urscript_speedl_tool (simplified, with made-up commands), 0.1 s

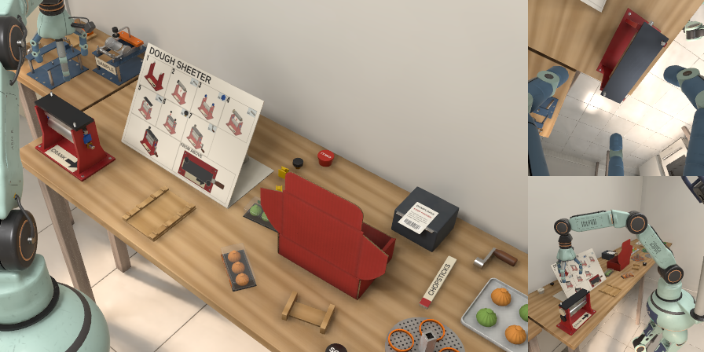R -521 929 1421, -4 100 2, -65 -2 -76, 114, tips 0 -65 147, 57 32 147, -56 33 147. Base. Camera 2076, 0 69 73, 100 0 0

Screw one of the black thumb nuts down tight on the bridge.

speedl(in_tool([0.002, -0.034, -0.062, 0.00, 0.00, 0.00]), a=5)
rq_move(49)
set_thumb([0.000, 0.000, 0.000])
set_index([0.000, 0.000, 0.000])
set_middle([0.000, 0.000, 0.000])
set_base([0.000, 0.000, 0.00])
